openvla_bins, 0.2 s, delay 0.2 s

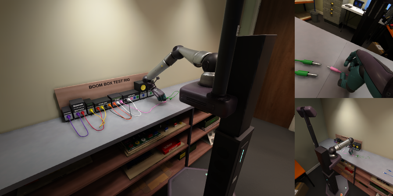R 138 23 1213, 30 78 55, 63 27 -73, 10, tips 17 29 106, 17 65 108, 6 43 74, -10 41 65, -21 39 60. Base. Camera 515, -3 -92 -38

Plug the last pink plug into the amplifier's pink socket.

138 133 137 128 128 128 27 128 128 128 128 128 128 128 128 128 128 128 128 128 128 128 128 128 128
